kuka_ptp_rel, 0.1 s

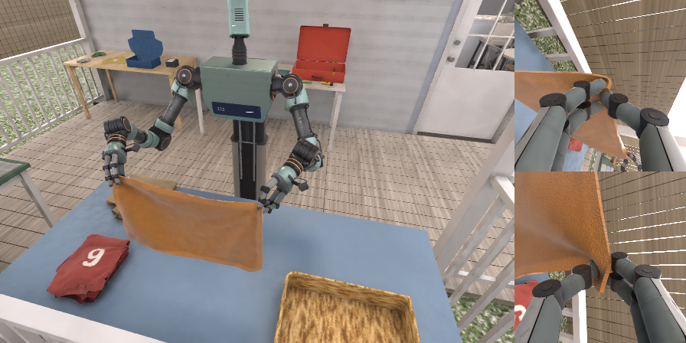R joints 28 23 106 47 -65 -5, 684 -243 1201, 83 42 -37, 40 0 91, 0, tips 0 -6 145, 12 3 147, -12 1 146. L joints 28 23 105 48 -65 155, 685 243 1201, 83 -43 -36, 25 -31 92, 0, tips 0 6 144, 12 -1 146, -12 0 145. Torso joints 797. Base. Camera 1259 358 1761, -79 -18 -59, -23 97 1

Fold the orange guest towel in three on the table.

L: GRIP(0.1)
